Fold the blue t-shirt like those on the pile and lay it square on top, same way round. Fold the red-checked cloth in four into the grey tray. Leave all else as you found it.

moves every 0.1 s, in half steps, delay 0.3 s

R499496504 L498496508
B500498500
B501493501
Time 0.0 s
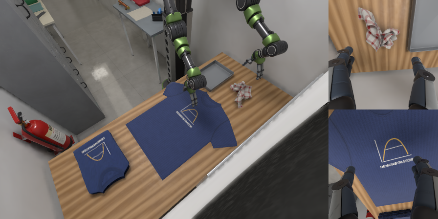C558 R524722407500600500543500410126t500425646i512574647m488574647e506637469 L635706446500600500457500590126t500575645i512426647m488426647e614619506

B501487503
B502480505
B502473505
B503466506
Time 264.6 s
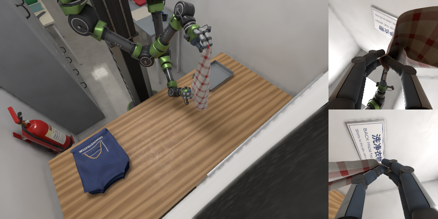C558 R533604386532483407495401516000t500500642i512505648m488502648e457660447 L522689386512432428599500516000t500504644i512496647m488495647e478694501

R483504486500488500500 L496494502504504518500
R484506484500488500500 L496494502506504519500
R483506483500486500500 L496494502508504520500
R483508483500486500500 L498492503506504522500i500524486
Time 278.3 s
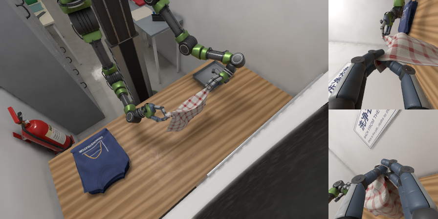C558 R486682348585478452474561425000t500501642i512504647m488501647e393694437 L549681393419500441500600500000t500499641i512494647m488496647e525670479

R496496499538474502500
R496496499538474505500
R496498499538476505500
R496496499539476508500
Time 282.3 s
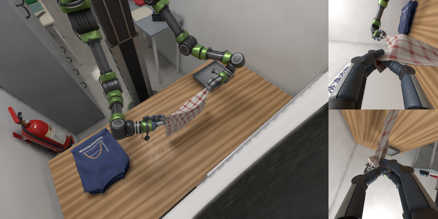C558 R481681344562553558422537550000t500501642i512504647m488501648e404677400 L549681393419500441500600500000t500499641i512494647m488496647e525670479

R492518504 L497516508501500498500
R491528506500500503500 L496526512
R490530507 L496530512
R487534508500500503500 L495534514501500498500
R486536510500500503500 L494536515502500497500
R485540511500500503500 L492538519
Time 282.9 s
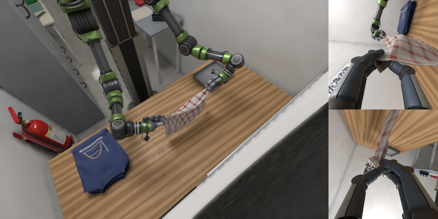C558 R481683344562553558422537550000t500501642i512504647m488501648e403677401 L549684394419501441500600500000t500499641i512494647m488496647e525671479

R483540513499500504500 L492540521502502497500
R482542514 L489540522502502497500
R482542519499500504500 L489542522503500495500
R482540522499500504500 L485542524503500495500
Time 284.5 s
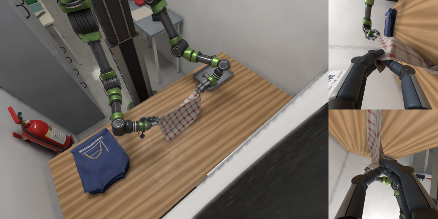C558 R468710359557558557419530550000t500501642i512504647m488501648e396688418 L539710410420513442510599508000t500499641i512494647m488496647e511684492

R469536544499500504500 L467536543505500493500
R470536542501502506500 L468536541505500493500
R470534542501502506500 L468534541506500492500
R471534541501502506500 L471534541506500492500
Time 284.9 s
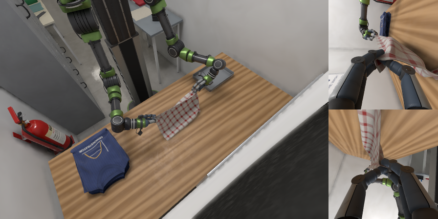C558 R463716366556560557418528550000t500501642i512504647m488501648e393691426 L534716417420518442515598511000t500499641i512494647m488496647e504688497

R471534541501502506500 L471532541506502492500
R472532539 L472532539505502493500
R472532539500504503500 L472532539505500493500
R473530537499504504500 L472530536505500493500
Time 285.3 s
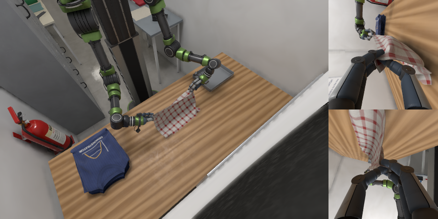C558 R458722372555561557418526551000t500501642i512504647m488501648e390693433 L529722424421523443519597514000t500499641i512494647m488496647e498691502

R473530537 L473528535506500492500
R474528536501502506500 L473526535505500493500
R476528534 L476526534505500493500
R478524531502502504500 L477526533505500493500
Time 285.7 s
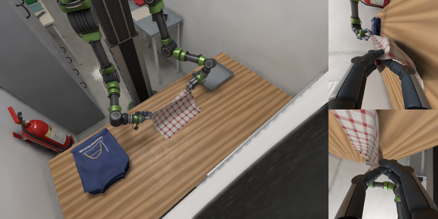C558 R454728379555562556419524553000t500501642i512504647m488501648e388695440 L524728430422528444523596517000t500499641i512494647m488496647e492693506

R478524531500502503500 L479524529505500493500
R479522526499502504500 L480522528
R480520528 L480518528503500495500
R483518524500502503500 L481516526503500495500
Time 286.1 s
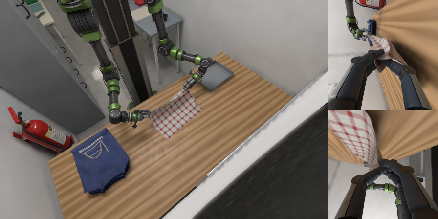C558 R450732384554563556419522554000t500501642i512504647m488501648e386695446 L520732435423532444526595519000t500499641i512494648m488496647e486695510

R484516523500502503500 L484514523
L490510515
R494504508 L494506508
hold
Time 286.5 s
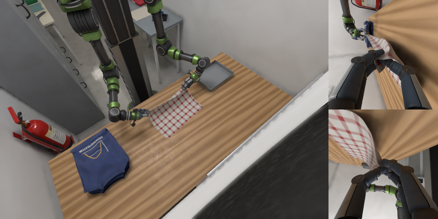C558 R447736388553564555419520555000t500501642i512504647m488501648e385696451 L517736439425536445529593521000t500499641i512494648m488496647e482695513

hold
hold
hold
hold
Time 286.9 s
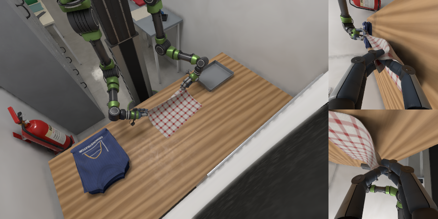C558 R446737390553564555419520555000t500501642i512504647m488501648e384696453 L516737441425537445530593522000t500499641i512494648m488496647e480695514

R505496496 L505494496501500498500
R513492489499500502500 L511492491
R520490480 L518490486501498498500
R525490476499500504500 L520490482501498498500
R527490473 L523490482502498497500
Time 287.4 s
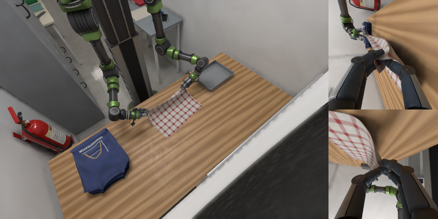C558 R446737390553564555419520555000t500501642i512504647m488501648e384696453 L516737441425537445530593522000t500499641i512494648m488496647e480695514

R529490474499502504500 L524490480502498497500
R531490470498502503500 L525492479502498497500
R532492469497502505500 L526494477502496497500
R534494466498500506500 L527496475
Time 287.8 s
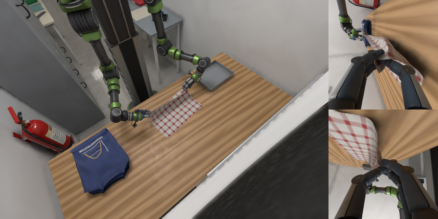C558 R450736386552566555418518555000t500501642i512504647m488501648e385696449 L520736438426539445531592523000t500499641i512494648m488496647e483695512

R537496465498500506500 L530496472501496496500
R537496462498500506500 L529500469
R538498464498502506500 L529504469501496496500
R537502462495502507500 L529510469502496497500
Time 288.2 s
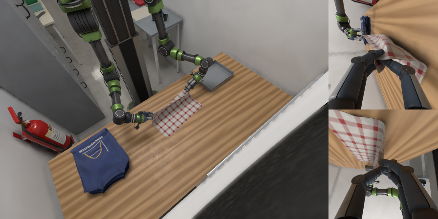C558 R456735380550568554418516555000t500501642i512504647m488501648e387695443 L524735434427540444532591525000t500499641i512494648m488496647e487694509

R538506461494504508500 L529514469503496495500
R538512461496504509500 L529518469
R538516461496504509500 L529520469503498495500
R537522462496502509500 L527522470503496495500
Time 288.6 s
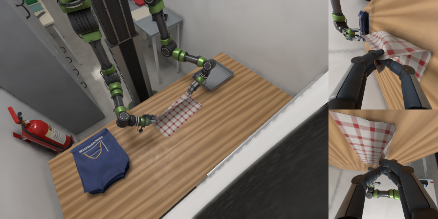C558 R462735374548570553418514555000t500501642i512504647m488501648e391694436 L529736428429542443533591526000t500499641i512494648m488496647e492693506

R534524463494504508500 L525524471
R533524464493504510500 L524524473502496497500
R529524467493504510500 L522524476502498497500
R527526470496504509500 L521526478503498495500
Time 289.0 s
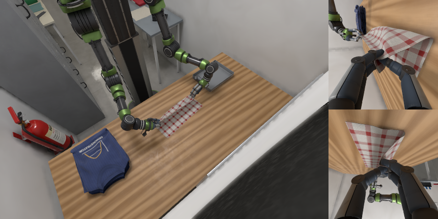C558 R468738367545574551418511556000t500501642i512504647m488501648e395692429 L534740423431545443535589528000t500499641i512494648m488496647e497691501

R524528473496504509500 L520526480503498495500
R523530475496504509500 L517526480
R521532478496504509500 L516526482502498497500
R518530481495504507500 L512526487502498497500
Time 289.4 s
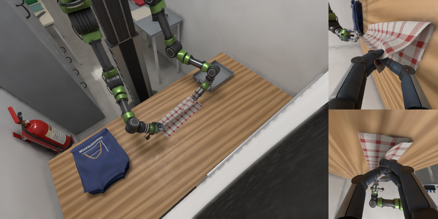C558 R473743361542577548419508558000t500501642i512504647m488501648e398689423 L538744419432547443536588530000t500499641i512494648m488496647e501689498

R516530484495504507500 L512524487502498497500
R512528487495502507500 L510522490502498497500
R511524488495502507500 L507520490
R506516492 L505512493
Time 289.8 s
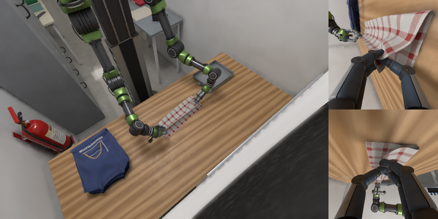C558 R477748358539580546420506559000t500501642i512504647m488501648e402687419 L541749416434549443537587532000t500499641i512494648m488496647e504687494

L501506498501500498500
hold
L499500502
hold
